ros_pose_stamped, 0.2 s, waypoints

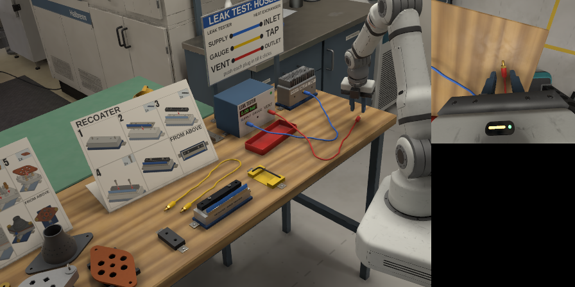R 364 -437 54, 0 -20 -98, -100 -3 1, 30. Base. Camera -95 1151 920, 49 -70 -52, -84 -53 -9
pose: {position: {x: 0.3637, y: -0.4370, z: 0.0538}, orientation: {x: 0.716, y: -0.691, z: 0.069, w: 0.074}}
gripper: {position: 0.0295}
base: {forward: 0.0000, left: 0.0000, turn_left: 0.000}

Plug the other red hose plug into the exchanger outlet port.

pose: {position: {x: 0.3612, y: -0.4365, z: 0.0210}, orientation: {x: 0.718, y: -0.688, z: 0.070, w: 0.074}}
